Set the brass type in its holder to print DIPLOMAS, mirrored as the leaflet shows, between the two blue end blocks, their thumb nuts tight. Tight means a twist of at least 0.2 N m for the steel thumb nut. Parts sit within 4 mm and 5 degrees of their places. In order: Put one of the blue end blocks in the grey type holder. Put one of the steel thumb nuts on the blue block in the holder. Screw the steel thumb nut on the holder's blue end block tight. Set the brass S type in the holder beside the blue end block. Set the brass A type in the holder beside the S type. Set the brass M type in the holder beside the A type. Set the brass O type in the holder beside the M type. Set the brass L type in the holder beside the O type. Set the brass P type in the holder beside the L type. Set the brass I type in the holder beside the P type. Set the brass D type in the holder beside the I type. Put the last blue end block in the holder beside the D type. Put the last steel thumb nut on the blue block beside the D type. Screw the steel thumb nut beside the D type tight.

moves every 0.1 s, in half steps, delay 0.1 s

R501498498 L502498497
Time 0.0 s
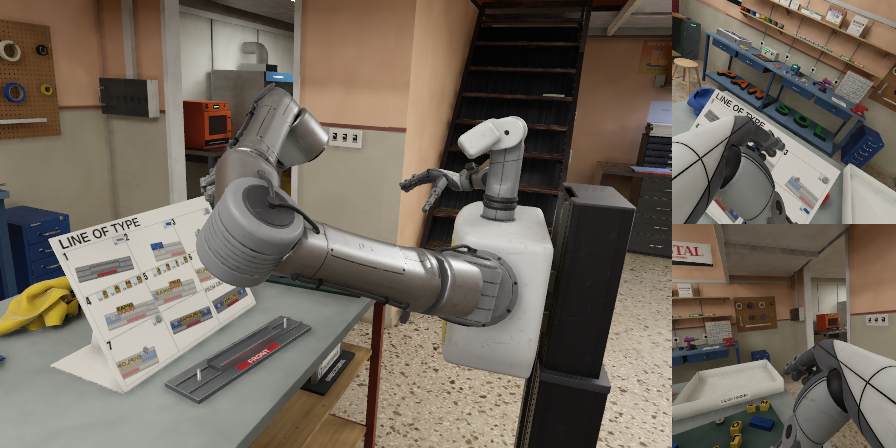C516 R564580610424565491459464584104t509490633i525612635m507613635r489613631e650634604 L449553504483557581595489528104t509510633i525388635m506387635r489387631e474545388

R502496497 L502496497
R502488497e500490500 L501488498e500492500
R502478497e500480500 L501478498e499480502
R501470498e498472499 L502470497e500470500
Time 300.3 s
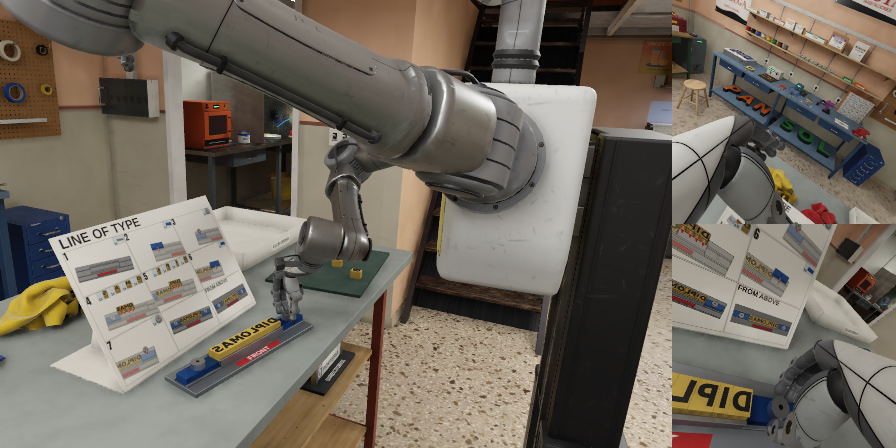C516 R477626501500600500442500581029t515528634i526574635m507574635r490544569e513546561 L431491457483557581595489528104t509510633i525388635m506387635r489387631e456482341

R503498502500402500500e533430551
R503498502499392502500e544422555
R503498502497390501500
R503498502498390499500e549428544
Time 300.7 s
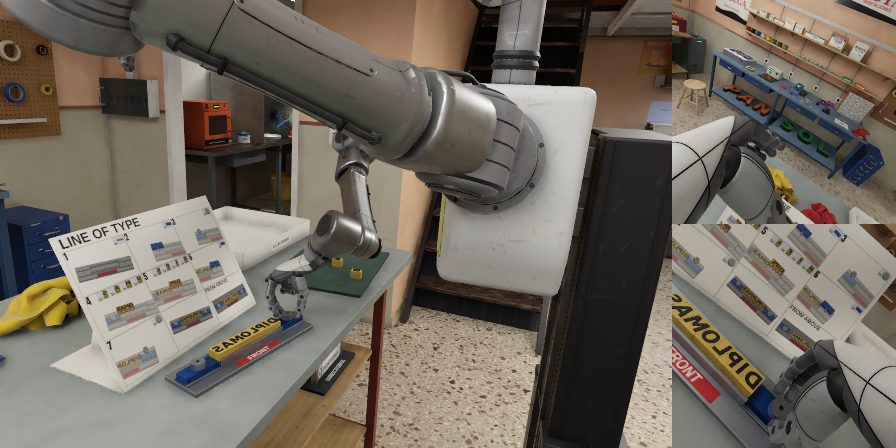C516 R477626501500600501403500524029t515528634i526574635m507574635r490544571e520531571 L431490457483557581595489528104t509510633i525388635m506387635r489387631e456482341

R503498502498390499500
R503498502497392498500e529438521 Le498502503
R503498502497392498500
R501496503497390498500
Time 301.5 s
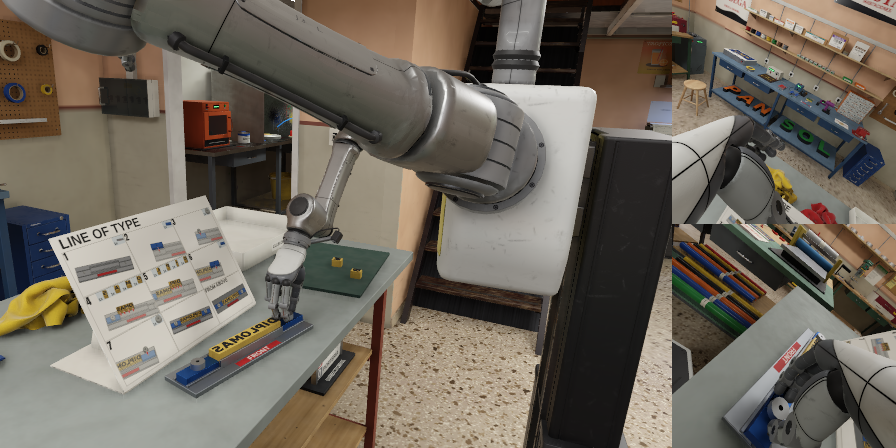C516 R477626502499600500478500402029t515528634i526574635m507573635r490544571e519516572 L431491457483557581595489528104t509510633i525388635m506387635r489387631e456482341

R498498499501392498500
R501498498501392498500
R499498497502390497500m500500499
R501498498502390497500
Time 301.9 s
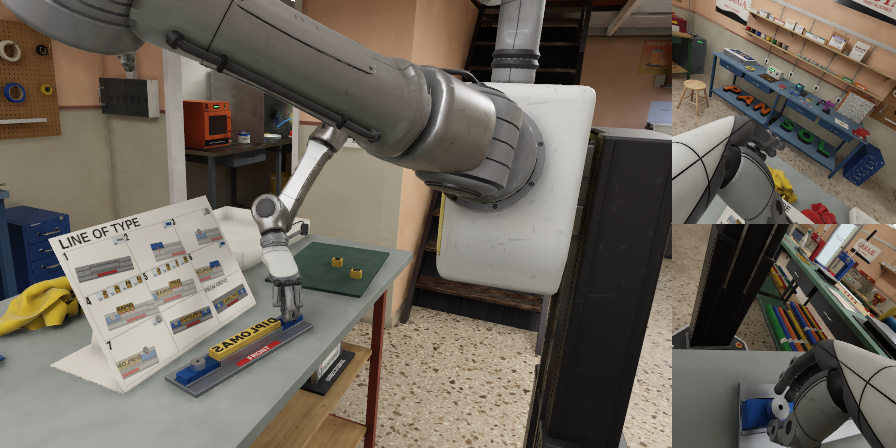C516 R477626501499600499554500416030t515528634i526574635m507574636r490544571e505518560 L431491457483557580595489528104t509510633i525388635m506387635r489387631e456482341

R499496497503398499500m500499500
R501498498503418499500
R501498498503442499500
R503498499501470498500
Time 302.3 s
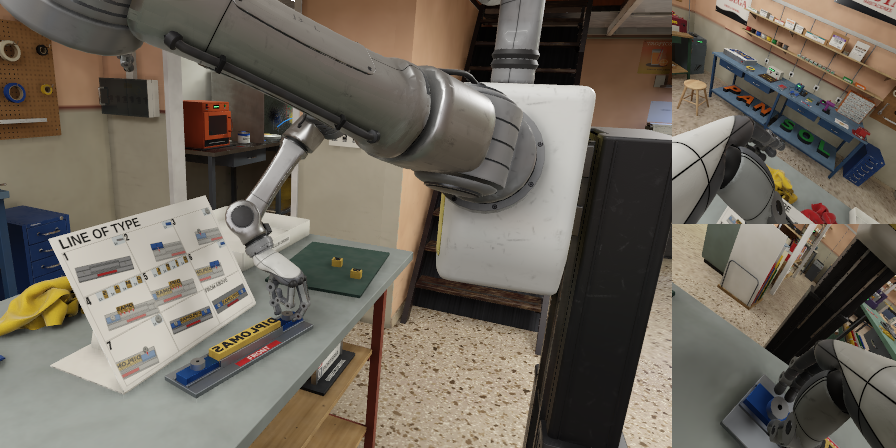C516 R476626501499600499594500467029t515528634i526574635m507574635r490544571e495517547 L431491456483557581595489528104t509510633i525388635m506387635r489387631e456482341

hold
hold
hold
Rt500501500i500498500m500497500
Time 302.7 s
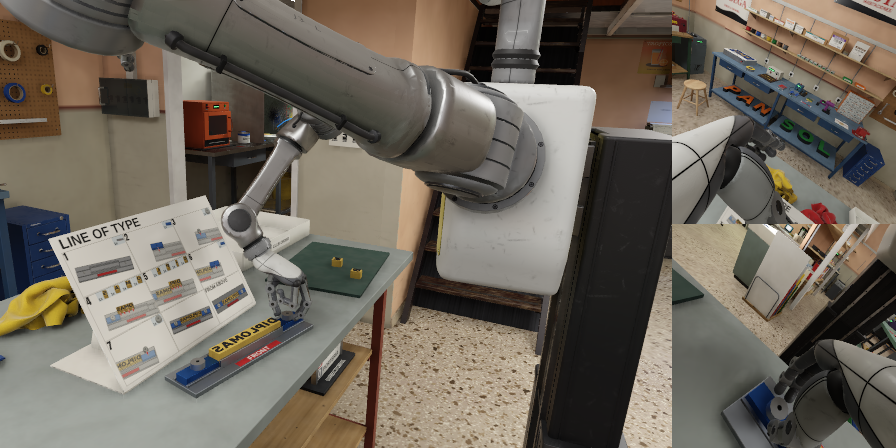C516 R477626501500600499597500475029t515528634i526574635m507573635r490544571e494517546 L431491457483557581595489528104t509510633i525388635m506387635r489387631e456482341

Rt501504500i500496500m500495500
Ri500496500
Ri500496500
Rt500503499i499499500m500498499
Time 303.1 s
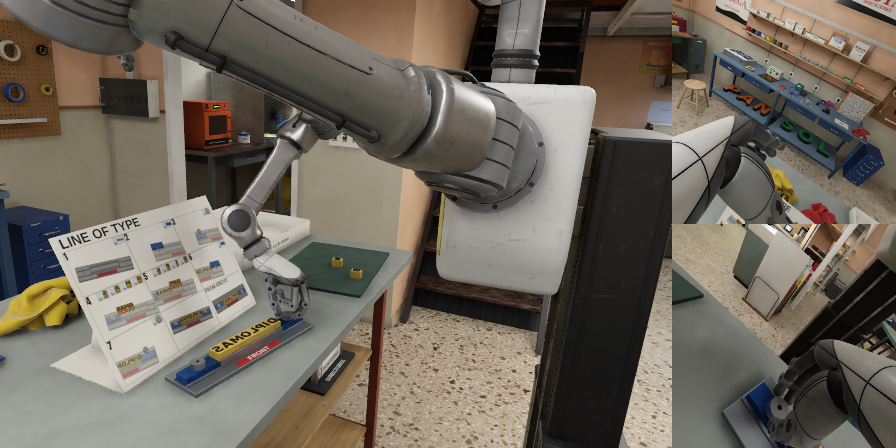C516 R476626501500600500597500474022t515531634i526570635m507569635r490544571e494517546 L431491457483557581595489528104t509510633i525388635m506387635r489387631e456482341

Rt501512497i499496499m499494498r500500498
Rt501513496i499496498m499494497r500500497
Rt501511497m500496498r500500497
R503498499502506501500t500511497i499496499m500496498r500500497
R503498502502526501500t500513496i499495499m500495498r500500497
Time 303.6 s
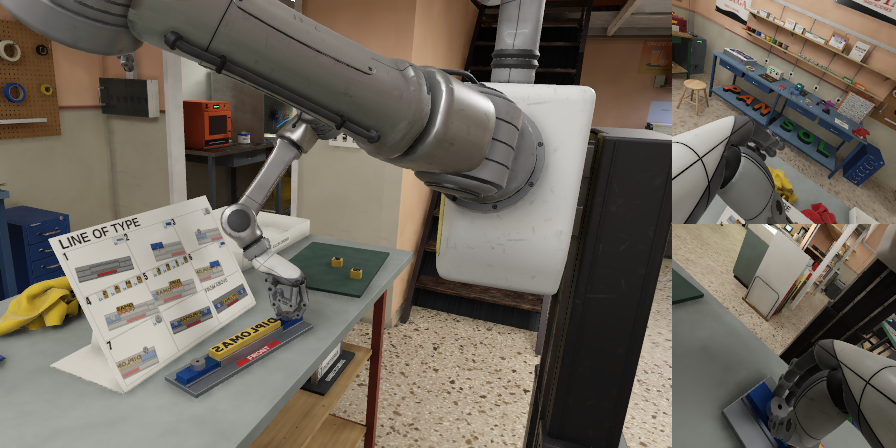C516 R476626501500600500597500474019t516533633i525569634m507567634r490544568e494517546 L431491457483557581595489528104t509510633i525388635m506387635r489387631e456482341

R503498502500552500500t501515495i499493498m500494497r500500497
R503498502500580500500t501516495m500493497r500500497e543508557 Le496506502
R505498503499598502500t501517495i499492498r500501497
R505498503499608502500t501517495r500501497
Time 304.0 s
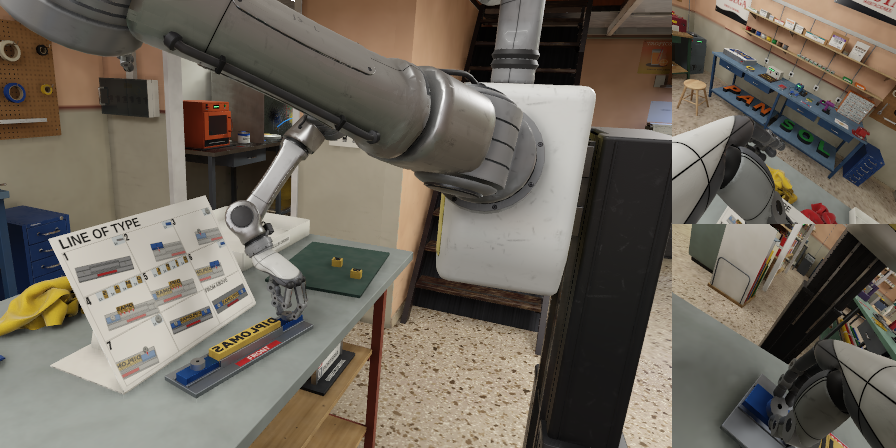C516 R476626501500600501576501435018t516533633i525569635m507567634r490544564e503518557 L431491457483557581595489528104t509510633i525388635m506387635r489387631e456482341

R505498503499610502500t501518495i499492498m499492498
R505498503499610502500t501517495r499501498
R506498501499608502500t500516495m500493498
R504498500497610501500t500514496i499493498r500502499
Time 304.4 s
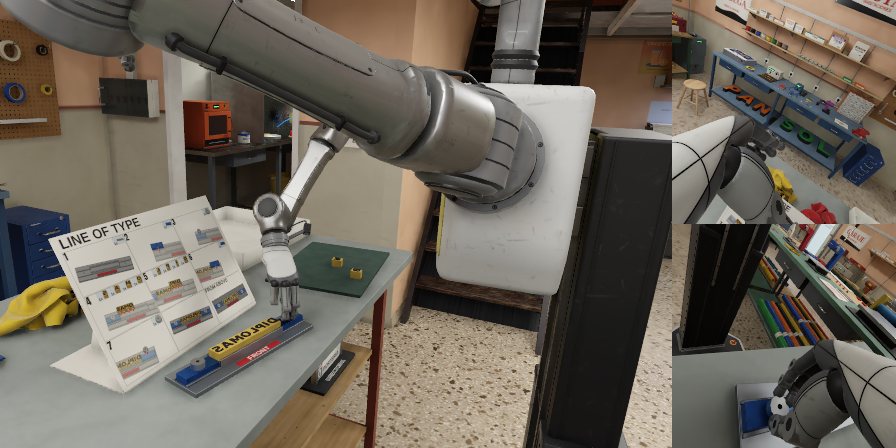C516 R476626502500600501508501400018t516534634i525569635m506566635r489545561e517517571 L431490457483557581595489528104t509510633i525388635m506387635r489387631e456482341

R505498499498610503500t500512497i499494499m500495498
R505498499498610503500t499510497i500495499m500496498
R505498499499608502500t499509498i500496499
R504498498500610500500t499508498i500497499m500497499
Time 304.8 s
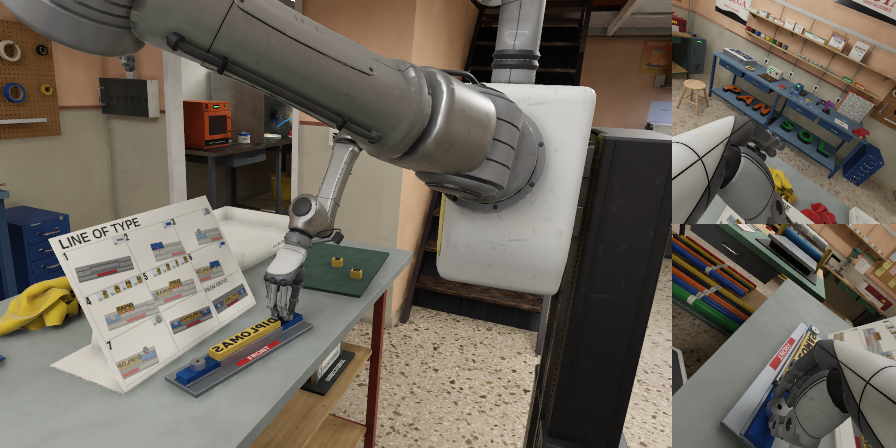C516 R476626502500600500434500425018t516533634i526568635m507567635r489547560e525517576 L431490457483557581595489528104t509510633i525388635m506387635r489387631e456482341

R504498498502610501500t499507498i499498499m500497499
R504498498501608503500t499507498m500498499
R505498496502608504500t499506498e466572471
R503500495503610502500t499507498
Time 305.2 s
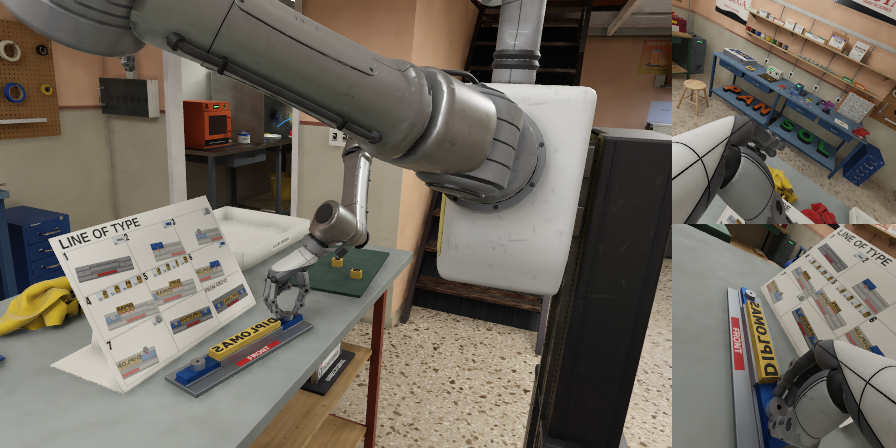C516 R477626502501600499400501493019t516532634i525569635m507567635r489547560e522528573 L431491457483557581595489528104t509510633i525388635m506387635r489387631e456482341

R502498497503610499500t499509497i500496499m500496499e446574446
R502498497503608499500t499513497i500495499m500495499
R500498496504602500500t500514496i499494499m500494498e455568442
R502498497504582500500t500514496i499495499
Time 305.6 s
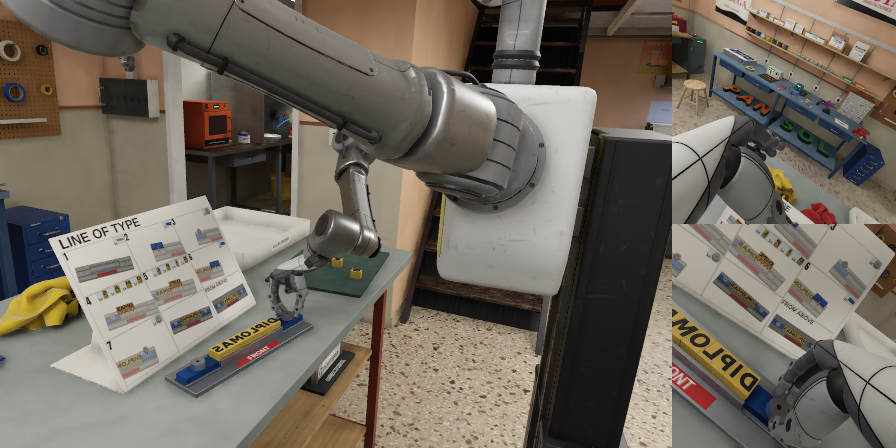C516 R477626502501600499425501566018t516533634i526568635m507567635r489547560e513543563 L431491457483557581595489528104t509510633i525388635m506387635r489387631e456482341

R502498497504558500500t499513497
R502498497502530501500t499511498i499496499m499495499
R501498498502510501500t499509498m499496499
Rt499507498i500497499m500497499
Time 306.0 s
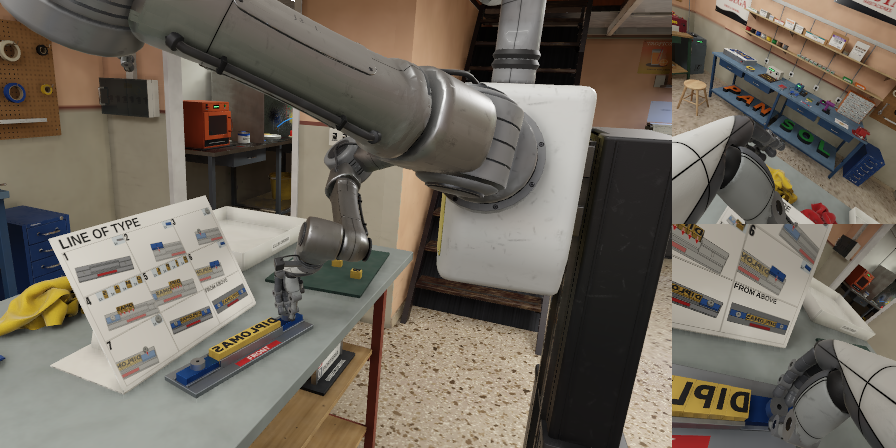C516 R477626501500600500453500588018t516533634i525569635m507567635r489547560e512549559 L431491457483557581595489528104t509510633i525388635m506387635r489387631e456482341

Rt499504498i500498499m500498499r500499500
Rt498503499i500499500r500499502
Rt498502500m500499500
Rt499501500i500499500r500500501
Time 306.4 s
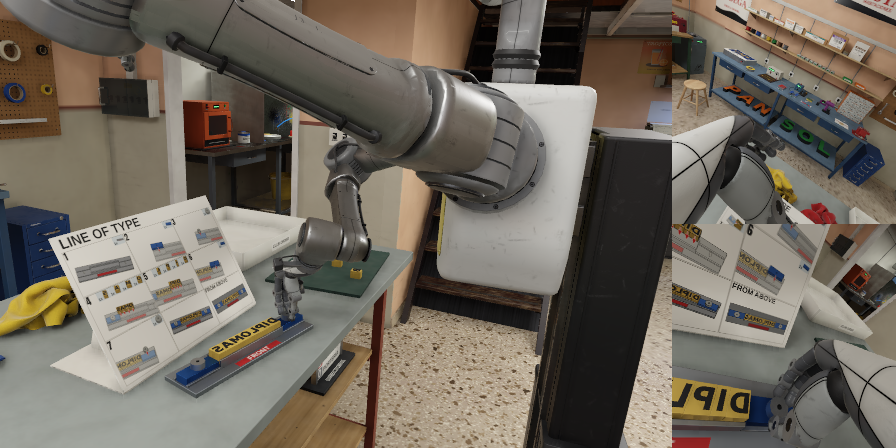C516 R477626501500600500453500588020t515532634i526569636m507567636r489546562e511549559 L431491457483557581595489528104t509510633i525388635m506387635r489387631e456482341

Rt500501500i500500499m501500500r500501499
Rt500500499m500501500r500501498
Ri500501500
Rt500499500m500501500
Rt500498500i500502500m500502499
Rt499496500i500503500m500504499
Rt500498500i500502500
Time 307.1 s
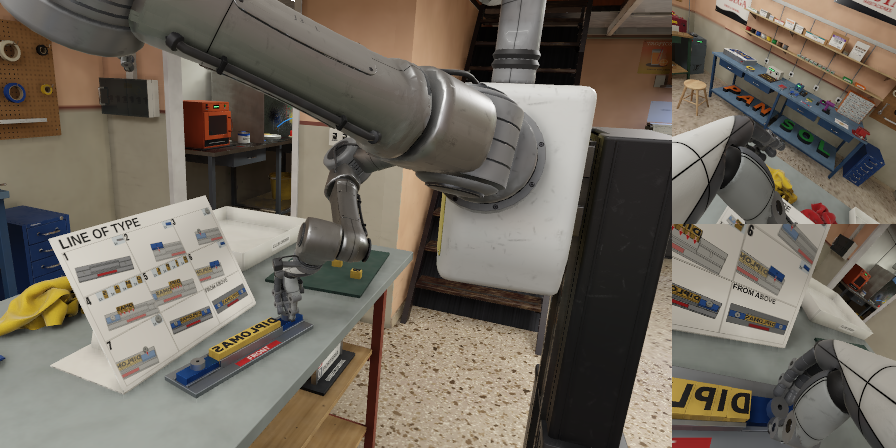C516 R477626501500600500453500588026t515529634i526572635m507571635r489547560e511549558 L431491457483557581595489528104t509510633i525388635m506387635r489387631e456482341

Rt500499500m500504500r500498504
Ri500501500m500502500r500497507
R502498501500484500500r500497507e497482505
R502498501500462500500r500499506
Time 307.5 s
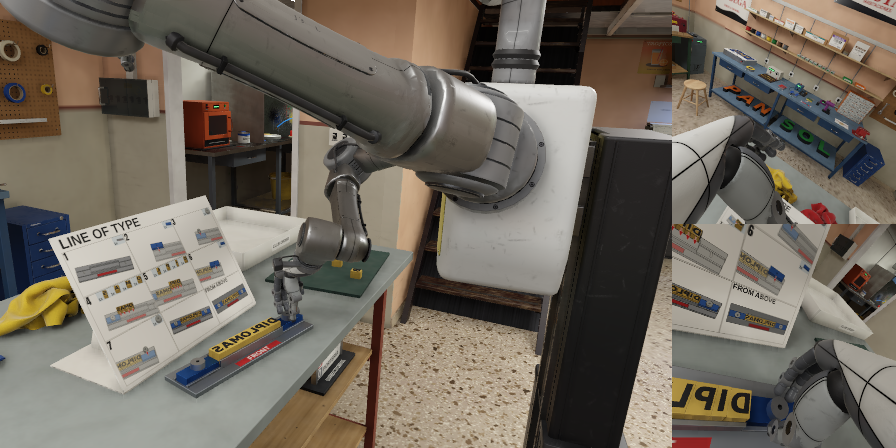C516 R477626501500600500449500586029t515528634i526573635m507574635r489544566e511547559 L431491457483557581595489528104t509510633i525388635m506387635r489387631e456482341

R502498501500434500500r500500504
R502500501498410499500r500500503e529438546
R503498502498396499500e540424555
R503498502497390501500e548424553
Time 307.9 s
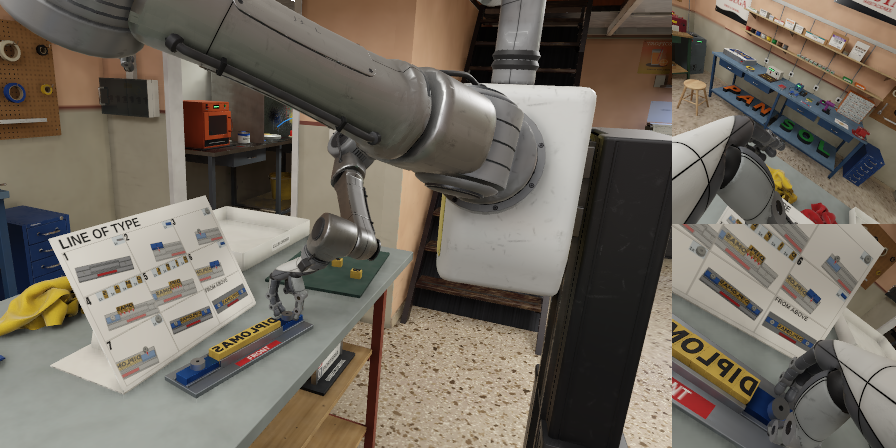C516 R477626501501600501410500543029t515528634i526574635m507574635r489544571e516536567 L431490457483557581595489528104t509510633i525388635m506387635r489387631e456482341

R503498502497390501500
R503498502497390501500e546428540
R502496501497390501500
R502496501498390499500
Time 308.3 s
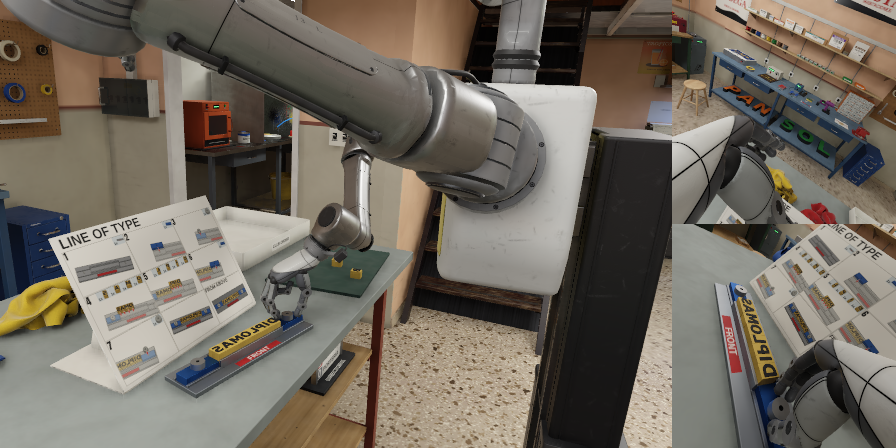C516 R477626501499600502406500465029t515528634i526574635m507574635r489544571e524522575 L431490457483557581595489528104t509510633i525388635m506387635r489387631e456482341

R501498503497392498500
R501498503497392498500
R502498501498392496500
R500498500499392497500m500502501
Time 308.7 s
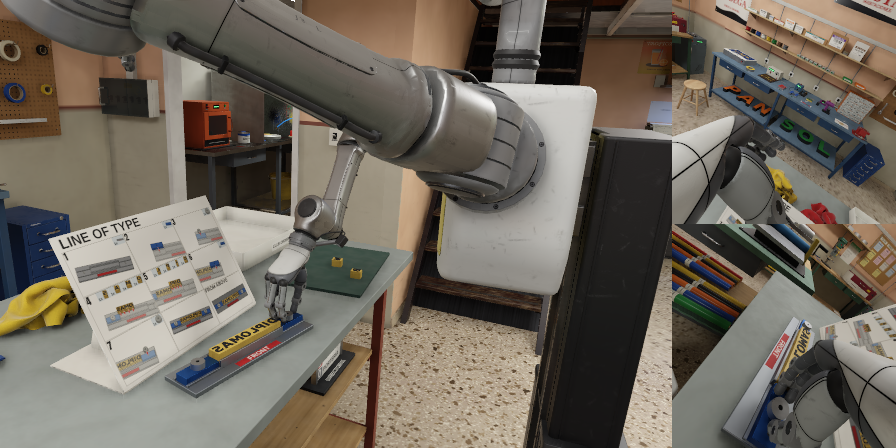C516 R477626502499600501459500409028t515528634i526574635m507572634r489544571e523516575 L431490457483557581595489528104t509510633i525388635m506387635r489387631e456482341

R498498499499390497500e443512463
R499498497499390497500m500502501
R499498497502392497500
R499498497501392498500m500499500
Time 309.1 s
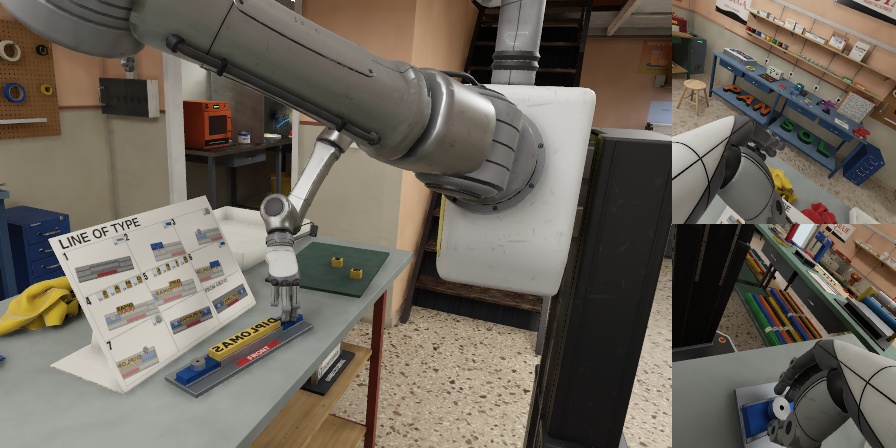C516 R477626502499600500536500407030t515528634i526574635m507575635r489544571e511518566 L431491457483557581595489528104t509510633i525388635m506387635r489387631e456482341

R499498497501392498500m500499500
R498496496501392498500
R498496496504406498500
R499498497504428498500
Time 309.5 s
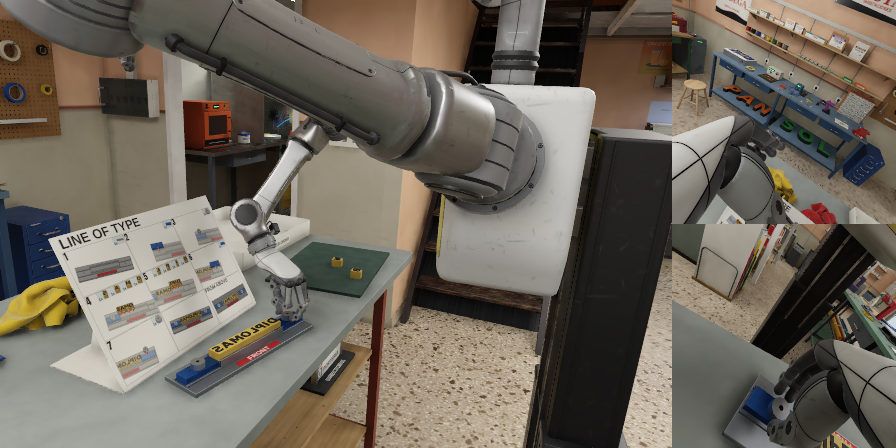C516 R476626501499600499590500456029t515528634i526574635m507574635r489544571e498518551 L431491457483557581595489528104t509510633i525388635m506387635r489387631e456482341

R501498498503458499500
R503498499501482498500
hold
hold
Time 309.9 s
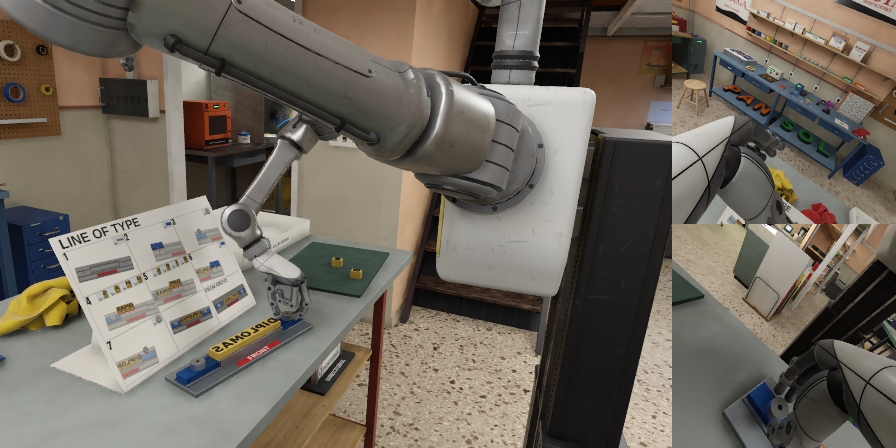C516 R476626501501600500597499475029t515528634i526574635m507574635r489544571e494518546 L431491457483557581595489528104t509510633i525388635m506387635r489387631e456482341

Rt500499500m500499500
Rt500503500i500497500m500495500
Ri500496500m500495500
Rt501504500i500496500
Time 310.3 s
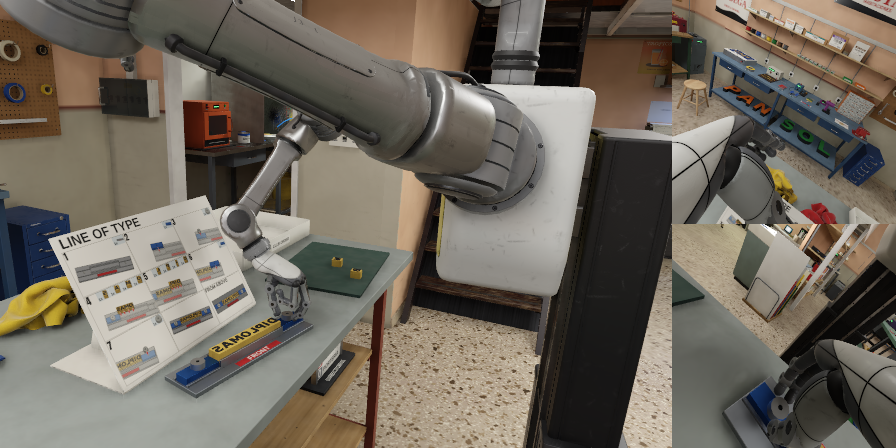C516 R476626501501600500597499475024t515530634i526571635m507570636r489544571e494518546 L431491457483557581595489528104t509510633i525388635m506387635r489387631e456482341

Rt500499500i500501500
Rt501509498i499496499m500495498r500500499
Rt502518495i499491498m500490496r500500497
Rt501513496i499493498m500493497
Rt501513496m500493497r500500497
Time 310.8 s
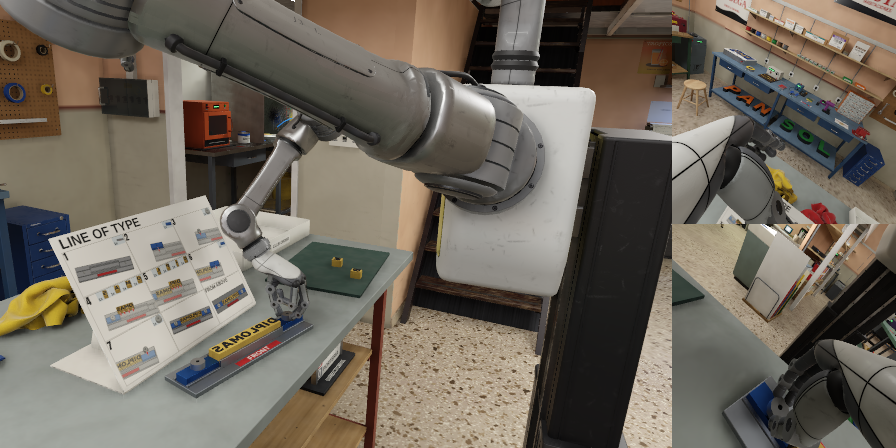C516 R476626501501600500597499475018t516533633i526568635m507567635r489544568e494518546 L431491457483557581595489528104t509510633i525388635m506387635r489387631e456482341

R503498499501516503500t501512497r500500497e503500506
R503498499501538503500t500511497i499495499m499494498r500500497
R503498502499566502500t500511497i499496499r500500497
R503498502499590502500t500510497m499495498r500501497
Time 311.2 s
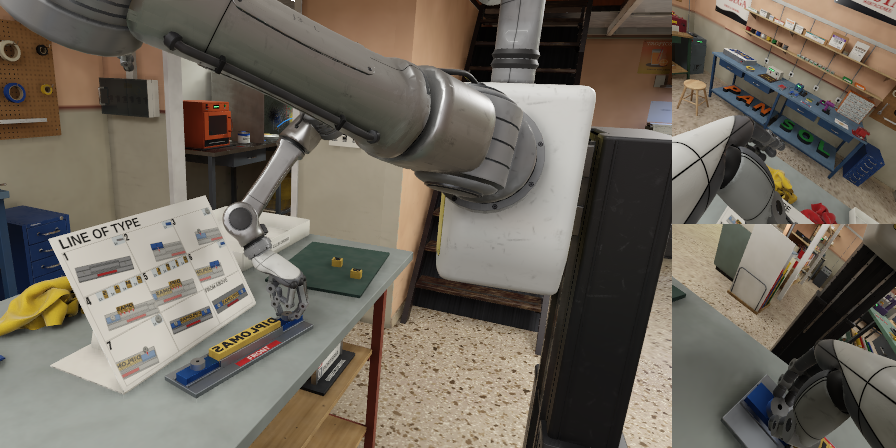C516 R476626501500600501587501450018t516533633i525568635m506567635r489544565e498518551 L431491456483557581595489528104t509510633i525388635m506387635r489387631e456482341

R503500502499604502500t500511497m500495498r500501497
R504498500497610501500t500512497i499495499m500494498r500501497e573502574
R504498500497610501500t500514496i499494498r500501498
R504498500499608502500t500514496
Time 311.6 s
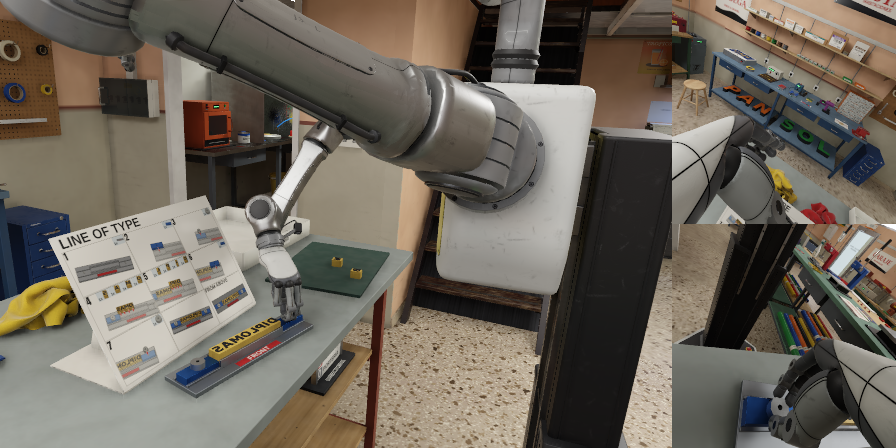C516 R476626501501600501527501404018t516533634i525568635m506566635r489545561e512517566 L431491457483557581595489528104t509510633i525388635m506387635r489387631e456482341

R504498500499608502500t500513497i500495499r500502499
R505498499498610503500t500512497m500495498
R504498498498610503500t500512497i500496499
R504498498499608502500t500510497i499497499m500496498
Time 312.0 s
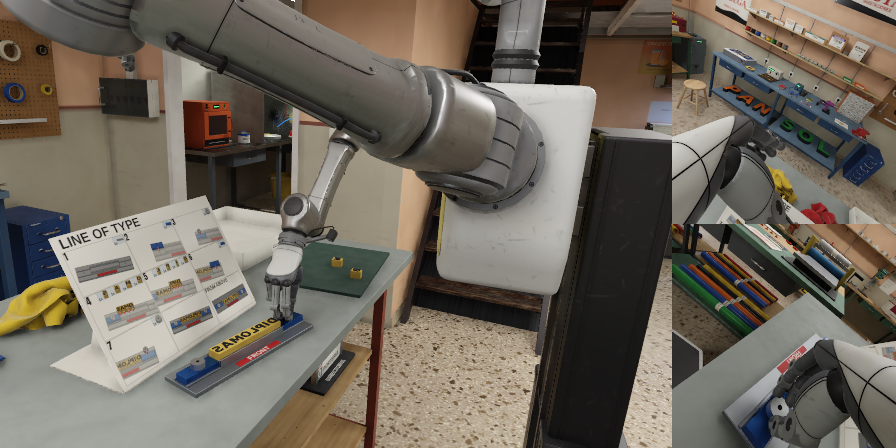C516 R476626502500600500450501413018t516533634i526568635m506567635r489547560e523516575 L431490457483557581595489528104t509510633i525388635m506387635r489387631e456482341

R504498498499608502500t500508498i499498499m500497499
R505498496501608503500t499507498e498534499
R503498495501608503500t499507498e496562495
R502498497502608501500t499508498
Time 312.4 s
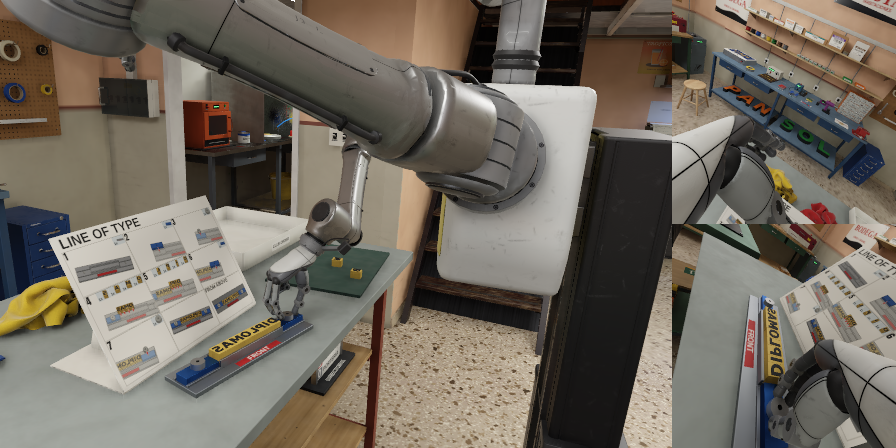C516 R477626501500600499403500474019t515532634i525568635m506567635r489547560e525523575 L431491457483557581595489528104t509510633i525388635m506387635r489387631e456482341

R504498498502608501500t500510497
R503500495503608502500t500511497i500497499m500496498e452584452
R503500495503610502500t500510497
R501498494504608500500t500512497i499495499m500494498e449578436
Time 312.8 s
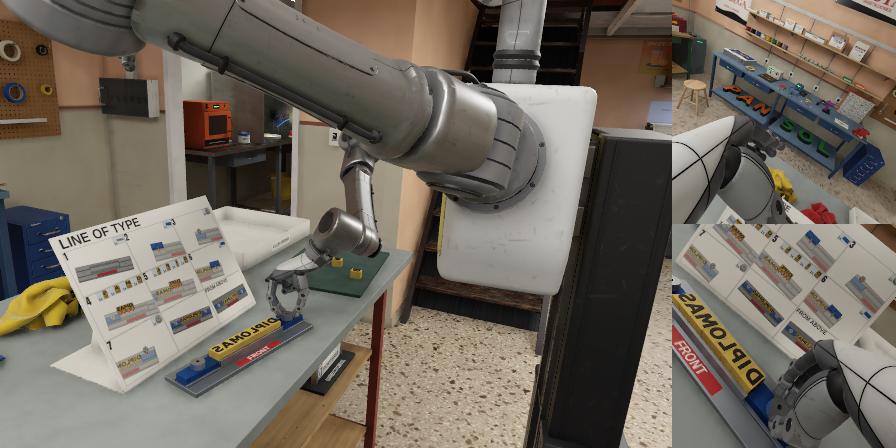C516 R477626502500600499414501551019t516533634i526568634m507567635r489547560e518540568 L431491457483557581595489528104t509510633i525388635m506387635r489387631e456482341

R500498496503592499500t500514496i499494499e451552437
R500498496503570499500t500514496
R500498496503542499500t500513497
R502498497503518499500t500511497i499495499m500495498
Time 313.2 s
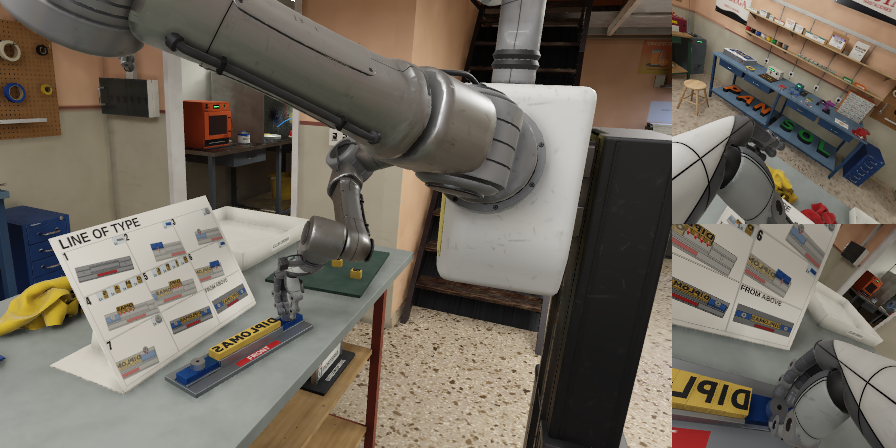C516 R477626501500600500451501587018t516533634i526568635m507567635r489547560e513549559 L431491457483557581595489528104t509510633i525388635m506387635r489387631e456482341

R501498498502504501500t499509498i499496499
Rt499507498i500497499m500496499e493494496
Rt499503499i500499499m500498499r500499501
Rt499503499r500499502
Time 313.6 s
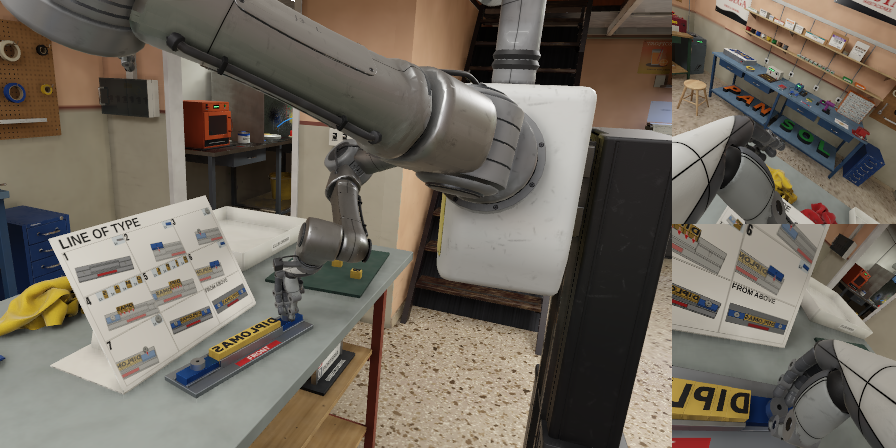C516 R477626501500600500453500588019t516532634i526569635m507567636r489547560e511549559 L431491457483557581595489528104t509510633i525388635m506387635r489387631e456482341

Rt499503499i500499500m500498499r500499503
Rt500502500i500499500m500499500r500500501
Rt500501500i500499500m500500501r500501498
Rt500499500i500501500m500501500
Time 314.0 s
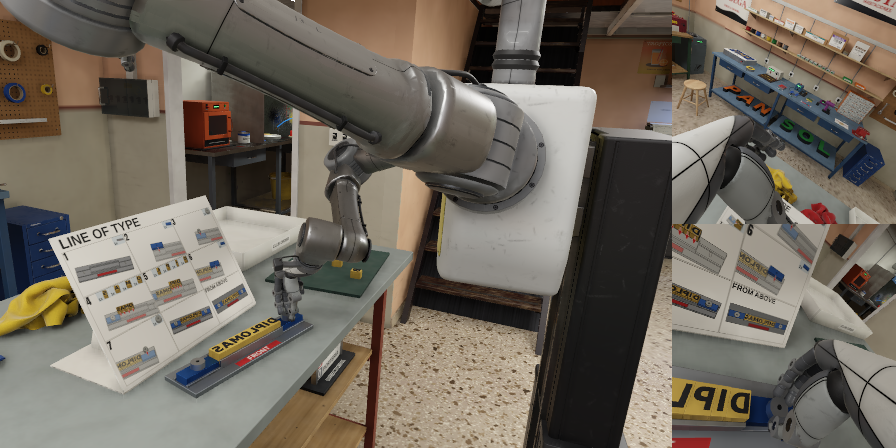C516 R477626501500600500453500588021t515532634i526569635m507568636r489546562e511549559 L431490457483557581595489528104t509510633i525388635m506387635r489387631e456482341

hold
Rt500499500i500501500m500501500
Rt500498500i500502500m500502500
Rt500497500i500503500m500503500
Ri500502500m500503499
Rt500499500m500503500r500499503
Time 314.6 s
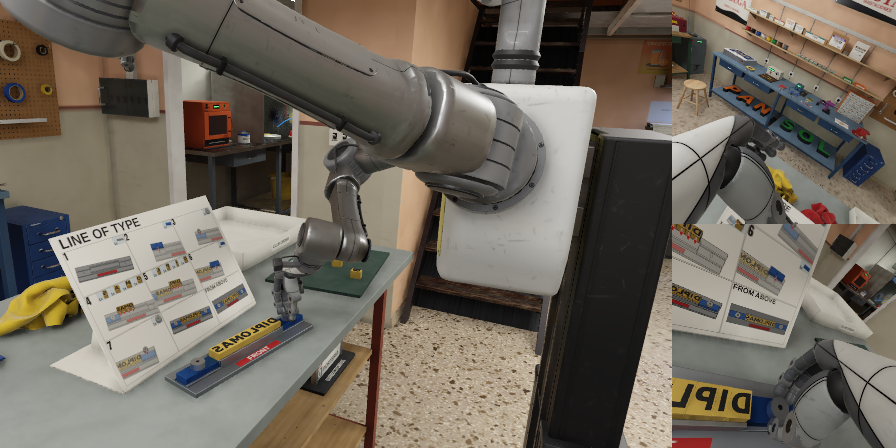C516 R477626501500600500453500588027t515529634i526572635m507571636r489547560e511549558 L431491457483557581595489528104t509510633i525388635m506387635r489387631e456482341

Rm500502500r500497506
R503500499500484500500i500501500r500497507
R503500499500462500500r500498507
R502498501500434500500e515452534
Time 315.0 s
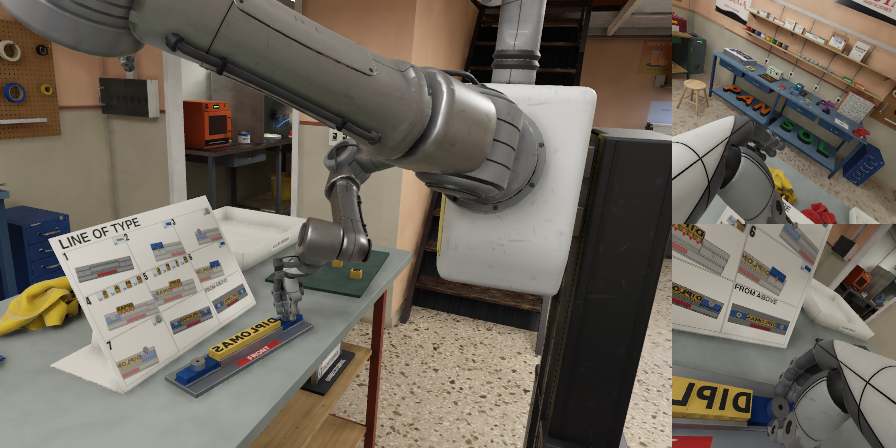C516 R477626501500600500446500584029t515528634i526573635m507574636r489544567e512547560 L431491457483557581595489528104t509510633i525388635m506387635r489387631e456482341

R502498501500410500500r500500503
R503498502500396500500t500499500e538426554
R503498502497392501500r500500501e545420554
R502496504497390501500
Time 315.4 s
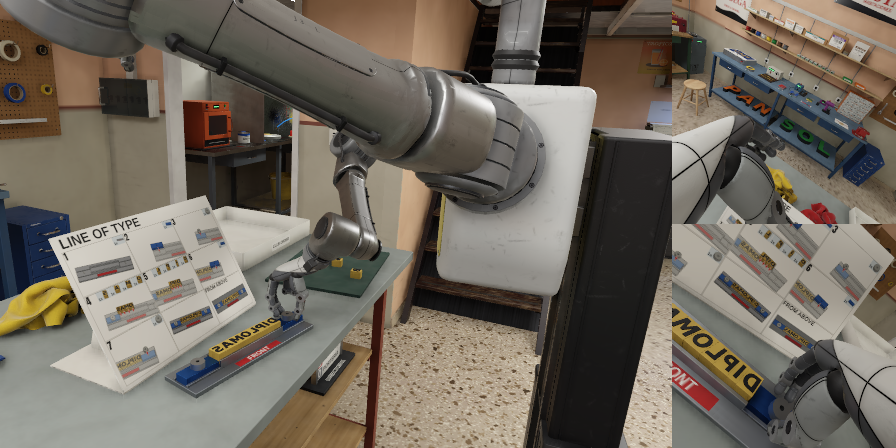C516 R477626501500600502406500534030t515528634i526574635m507574636r489543571e518533570 L431491457483557581595489528104t509510633i525388635m506387635r489387631e456482341

R503496502498390499500e546428540
R503498502498390499500
R502498501497390498500e521444516 Le498502503
R501496503497390498500
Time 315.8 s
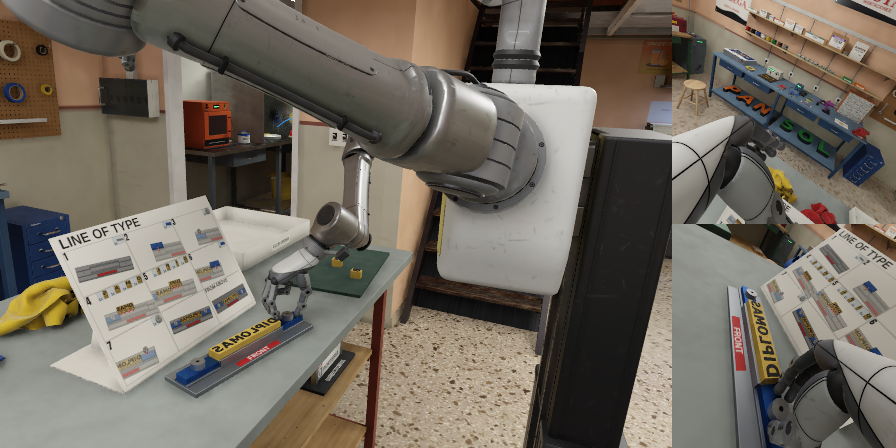C516 R477627501499600502410500456030t515527634i526574635m507574636r489543571e525520576 L431490457483557581595489528104t509510633i525388635m506387635r489387631e456482341

R501496503497392498500
R502498501498392496500
R500500500499390497500
R498500499499390497500m500503500
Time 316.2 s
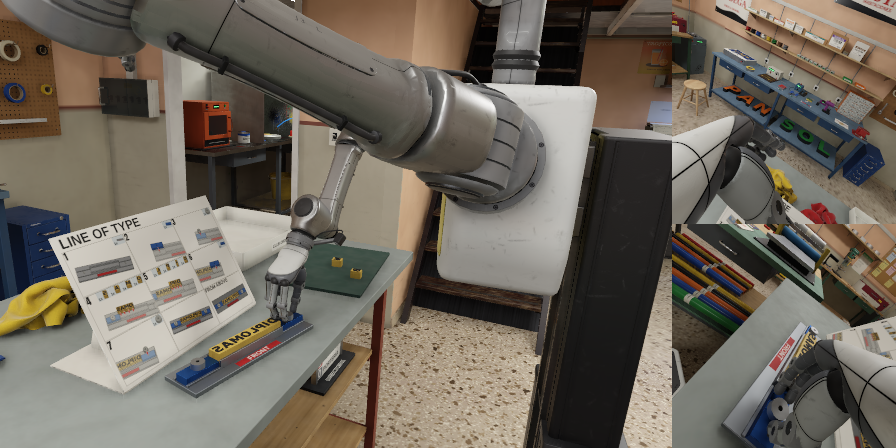C516 R477626502499600501468500405029t515527634i526574635m507572635r489543571e521516573 L431490457483557581595489528104t509510633i525388635m506387635r489387631e456482341

R499500497499392497500m500503500
R499498497501392498500m500503500
R499496497502390497500m500501500
R499496497504390498500m500499500
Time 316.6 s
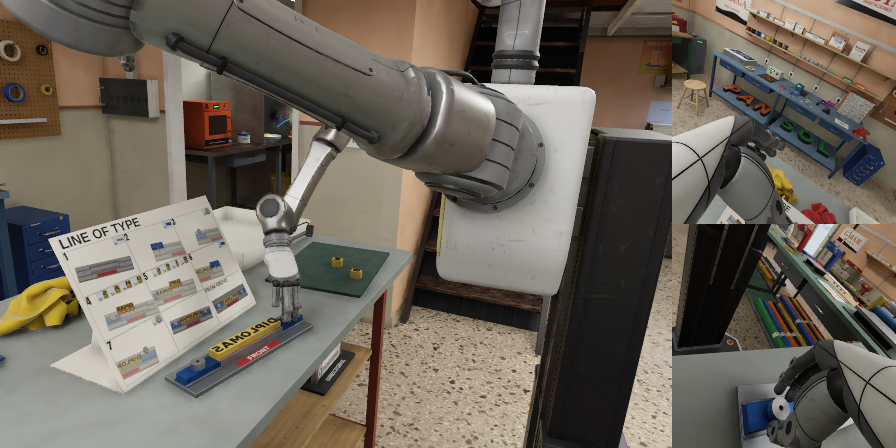C516 R477626501499600499545500411031t515527634i526574635m507575635r489543571e507518562 L431491457483557580595489528104t509510633i525388635m506387635r489387631e456482341

R499496497503392499500
R499498497501408498500
R499498497502428497500
R501498498504458498500
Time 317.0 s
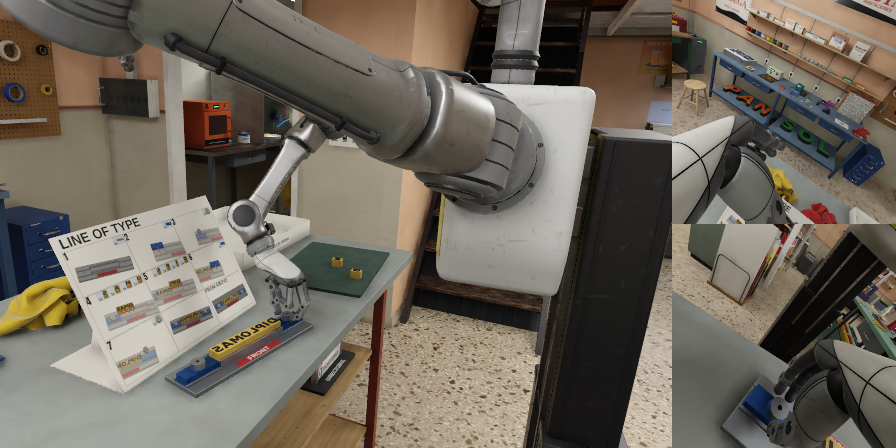C516 R476626501500600499592500462030t515527634i526574635m507574635r489543571e495517548 L431491456483557581595489528104t509510633i525388635m506387635r489387631e456482341

R503498499503482499500
hold
hold
hold
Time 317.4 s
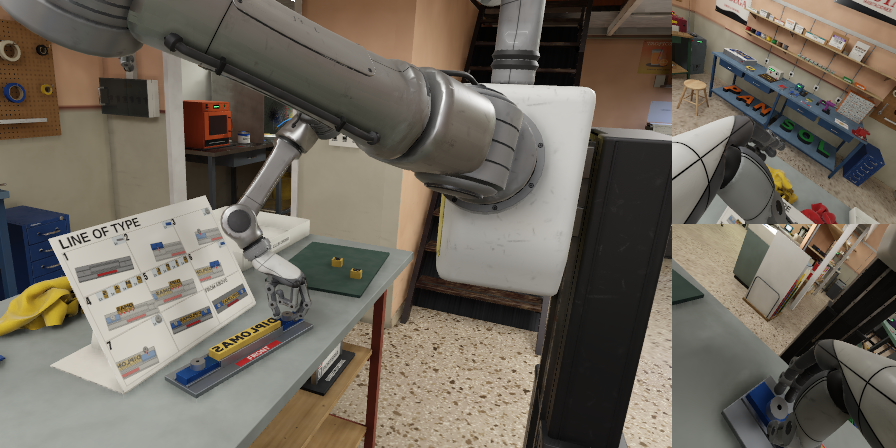C516 R476626501500600500597500475030t515527634i526574635m507574635r489543571e494517545 L431491457483557581595489528104t509510633i525388635m506387635r489387631e456482341

Rt501503500i500497500m500496500
Rt501504500i500496500
Ri500496500m500495500
Rt500501500i500499500m500500501
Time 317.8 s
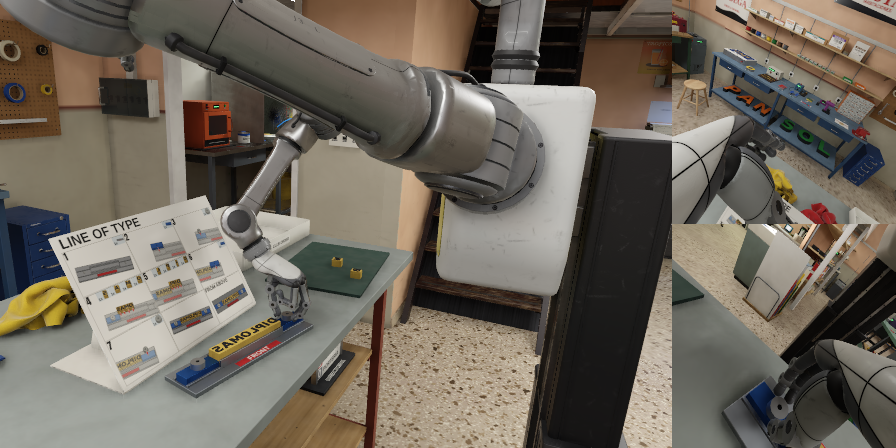C516 R476626501500600500597500474024t515530634i526571635m507570635r489543571e494517545 L431491457483557581595489528104t509510633i525388635m506387635r489387631e456482341

Rt501508498i499496499m500496499r500500499
Rt502519494i498491497m500491496r500500497
Rt502525491i498488496m499488494
Rt502522493m499491496r500500497
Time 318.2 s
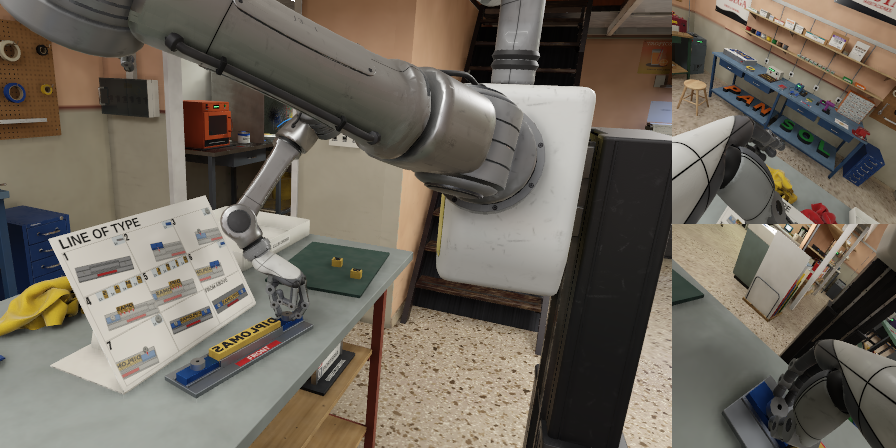C516 R476626501500600500597500474018t516533633i525569635m507567634r489543569e494517545 L431491457483557581595489528104t509510633i525388635m506387635r489387631e456482341

R503498499500516500500t501520493r500500497
R504496500500538500500t501519494i499490497r500500497
R503498502499566502500t501517495i499491498m500494498r500500497
R505498503499590502500t501516495i499492498m500495498r500501497
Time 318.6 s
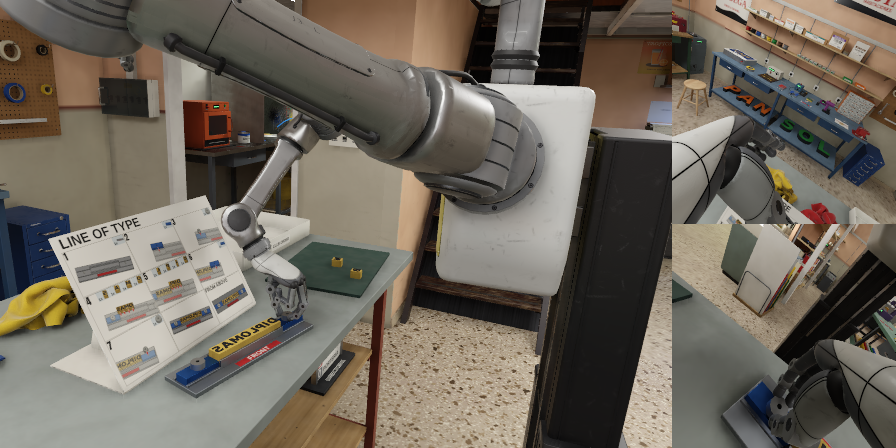C516 R476626501500600501590500457017t516534633i526568635m506566634r489543565e498518551 L431491456483557581595489528104t509510633i525388635m506387635r489387631e456482341

R505498503499606502500t500514496i498493498m500496499r500501497e566504575 Le496504502
R505498503499610502500t500512496i499494498m500497499r500501497
R506498501499610502500t500511497i499495498r500501498
R506498501497610501500t500510497m501498499
